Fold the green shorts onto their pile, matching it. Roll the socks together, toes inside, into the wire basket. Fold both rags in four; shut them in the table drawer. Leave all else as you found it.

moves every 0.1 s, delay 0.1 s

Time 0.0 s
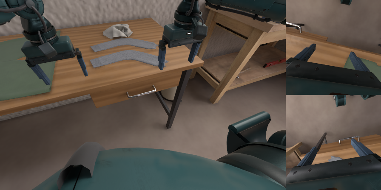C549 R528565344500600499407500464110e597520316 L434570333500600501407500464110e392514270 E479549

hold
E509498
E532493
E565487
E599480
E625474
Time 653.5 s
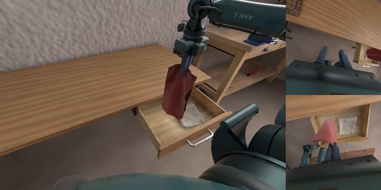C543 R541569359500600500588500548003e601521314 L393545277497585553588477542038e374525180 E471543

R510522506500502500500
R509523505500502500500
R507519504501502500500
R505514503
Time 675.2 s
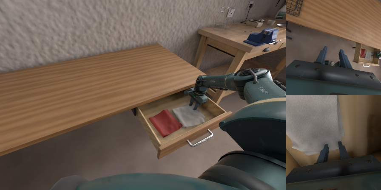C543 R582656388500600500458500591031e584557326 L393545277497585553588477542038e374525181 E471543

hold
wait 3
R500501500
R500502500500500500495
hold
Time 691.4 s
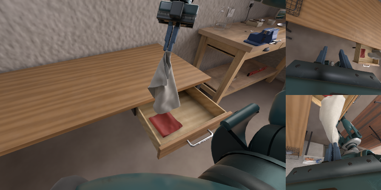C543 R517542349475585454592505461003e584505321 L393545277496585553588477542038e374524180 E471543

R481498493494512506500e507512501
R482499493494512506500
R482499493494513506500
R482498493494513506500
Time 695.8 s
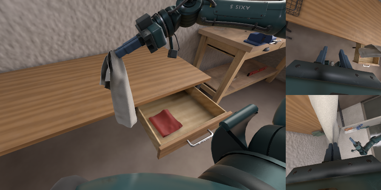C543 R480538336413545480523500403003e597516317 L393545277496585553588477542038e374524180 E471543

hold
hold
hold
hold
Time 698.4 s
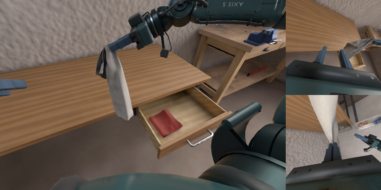C543 R473538348411545502498500400003e593510318 L422546311513555583594466508041e372513203 E471543

R496500508500505500500 L519500522509504500500e501499525
R496500508500505500500 L520500522509505500500e500504526
R496500507500505500500 L519499522509505500500e500507526
R496500507500505500500 L519500522509505500500e501509527
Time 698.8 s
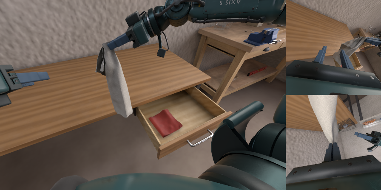C543 R472538351411546508491500400003e591507318 L431546321519544588594466497044e372512213 E471543

R496500507500505501500 L520500522509505499500
R496499508500505501500 L520499522509504499500
R496500508500504500500 L520500522509504500500
R496500508500504500500 L519499522509505500500
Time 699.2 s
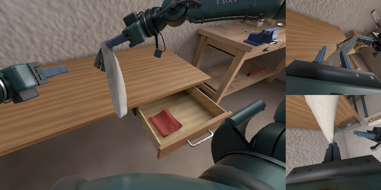C543 R470538354412545515484500401002e588503317 L439546330525533591593467486044e373517225 E471543

R497500508500505500500 L519500522509505500500e503526525
R496500508500505500500 L519499521509504500500e504532525
R496500507500505500500 L519500521509504500500e505535524
R497500506500504500500e493491499 L515499517507504500500e506529519
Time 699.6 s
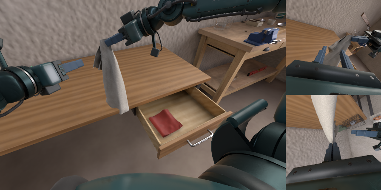C543 R468538357413545520477500403002e585499317 L448546339531521593592469476044e374528236 E471543

R498500504500503500500e496495499 L511500512505503500500e505523513
R499500502 L506500506
hold
L501500500
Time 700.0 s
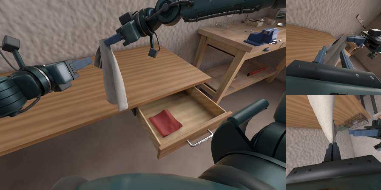C543 R468539359414545523474500403002e583497317 L452546344534516593591471471044e376537242 E471543

hold
L500500500
hold
hold
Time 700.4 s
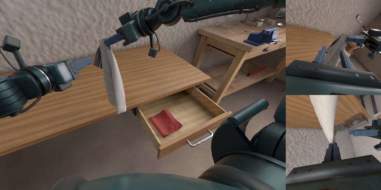C543 R468539359414545523474500403002e583497317 L452546344534516593591471471044e377537242 E471543

hold
hold
hold
hold
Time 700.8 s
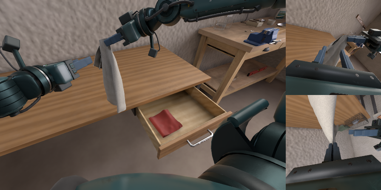C543 R468539359414545523474500403002e583497317 L452546344534516593591471471044e376537242 E471543

hold
hold
hold
hold
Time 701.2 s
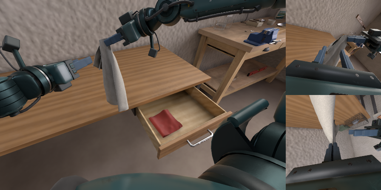C543 R468539359414545523474500403002e583497317 L452546344534516593591471471044e376537242 E471543

hold
hold
hold
hold
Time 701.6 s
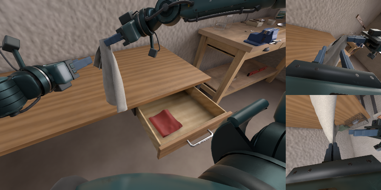C543 R468539359414545523474500403002e583497317 L452546344534516593591471471044e376537242 E471543

hold
hold
hold
hold
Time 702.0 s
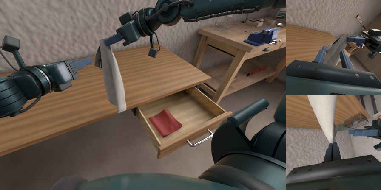C543 R468539359414545523474500403002e583497317 L452546344534516593591471471044e376537242 E471543

hold
hold
hold
hold
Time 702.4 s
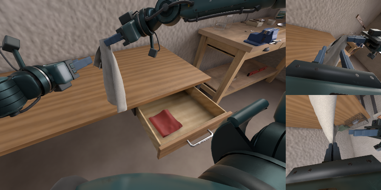C543 R468539359414545523474500403002e583497317 L452546344534516593591471471044e376537242 E471543

hold
hold
hold
hold
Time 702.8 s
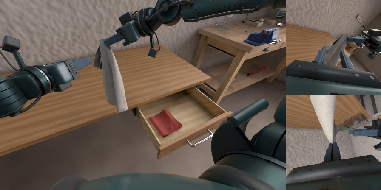C543 R468539359414545523474500403002e583497317 L452546344534516593591471471044e376537242 E471543

hold
hold
hold
hold
